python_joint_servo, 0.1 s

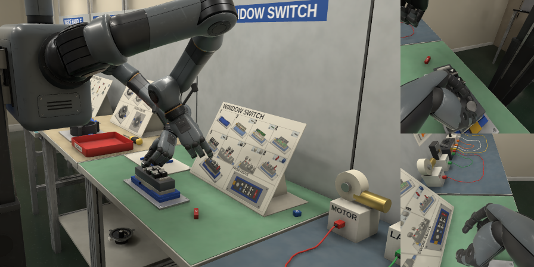R joints 103 57 -113 122 -112 77 30, 457 -153 173, 60 20 -78, -20 -90 -39, 19, tips 17 22 124, 26 71 125, 6 44 74, -13 40 67. L joints 74 42 -108 76 -41 72 115, 374 74 79, -58 33 -75, 30 94 18, 7, tips 18 -29 124, 25 -62 124, 6 -45 63, -14 -43 56. Torso joints 764. Base. Camera -179 -1046 521, 55 79 -26, 82 -57 2
right.servo_j([1.790, 0.986, -1.966, 2.137, -1.951, 1.346, 0.517])
right.gripper.move(0.019)
right.move_thumb(0.017, 0.022, 0.124)
right.move_index(0.026, 0.071, 0.125)
right.move_middle(0.006, 0.044, 0.074)
right.move_ring(-0.013, 0.040, 0.067)
left.servo_j([1.288, 0.725, -1.878, 1.326, -0.717, 1.256, 2.006])
left.gripper.move(0.007)
left.move_thumb(0.018, -0.029, 0.124)
left.move_index(0.025, -0.062, 0.124)
left.move_middle(0.006, -0.045, 0.063)
left.move_ring(-0.014, -0.043, 0.056)
torso.move(0.764)
base.move(0.000, 0.000, 0.000)

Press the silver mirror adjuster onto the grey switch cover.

right.servo_j([1.791, 0.987, -1.966, 2.135, -1.948, 1.345, 0.512])
left.servo_j([1.288, 0.731, -1.879, 1.334, -0.720, 1.251, 2.008])
left.gripper.move(0.000)
left.move_thumb(0.020, -0.044, 0.120)
left.move_index(0.024, -0.049, 0.120)
left.move_ring(-0.013, -0.043, 0.056)
base.move(0.000, 0.000, -0.001)
